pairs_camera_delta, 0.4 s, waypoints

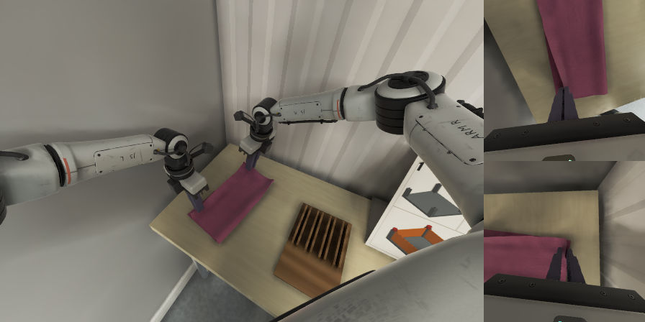R 33 17 746, -13 60 79, 67 -53 51, 12. L -137 145 625, 9 72 69, 74 41 -53, 2. Base. Head -22 46. Camera 583, 0 -69 -72

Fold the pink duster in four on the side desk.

R: position x=+0 y=+0 z=+0 rotation rx=+0.0 ry=+0.1 rz=+0.0 grip=+14 | L: position x=+0 y=+0 z=+0 rotation rx=-0.1 ry=+0.1 rz=-0.1 grip=+24 | base forward=+0 left=+0 turn_left=+0.0 | head pan=-0.2 tilt=+0.0
